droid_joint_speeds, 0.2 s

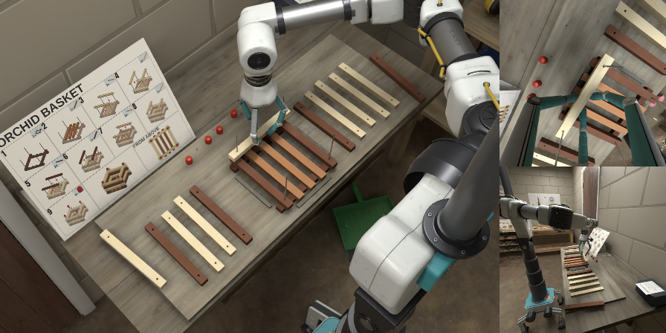R joints 81 44 -94 95 -96 82 51, 496 -156 88, -4 0 -100, -100 -1 4, 26, tips 0 -16 199, 18 11 199, -17 11 199. Torso joints 461. Base. Camera -75 430 1264, 38 -36 -85, -70 -71 -1

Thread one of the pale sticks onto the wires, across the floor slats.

[-0.09, -0.02, -0.03, -0.06, -0.07, -0.09, -0.02, 0.94, 0.000, 0.000, 0.000, 0.000, 0.000, 0.000, 0.000, 0.000, 0.000, 0.000, 0.000, 0.000, 0.00]
